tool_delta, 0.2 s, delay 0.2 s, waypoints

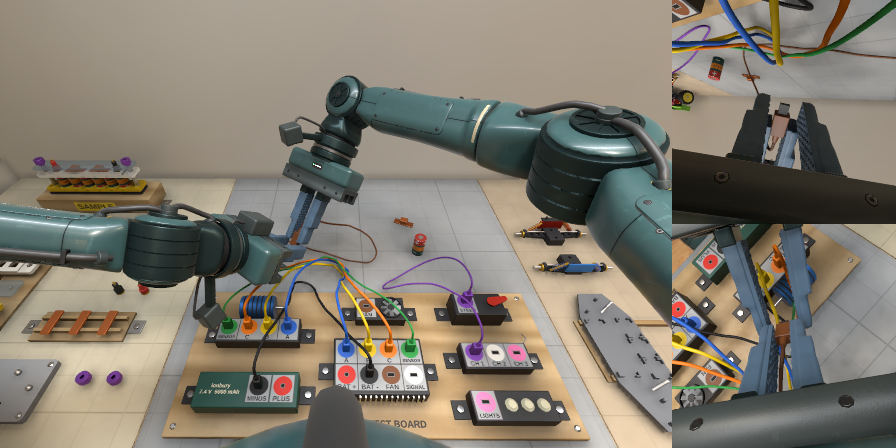R -57 360 364, -39 77 -51, -79 1 61, 12. L -71 373 346, 47 64 61, -79 0 61, 25. Base. Head 0 43. Camera 1297, 0 68 73, 100 0 0

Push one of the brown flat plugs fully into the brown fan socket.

R500500500500499499488 L505508486503505506500 B501501500
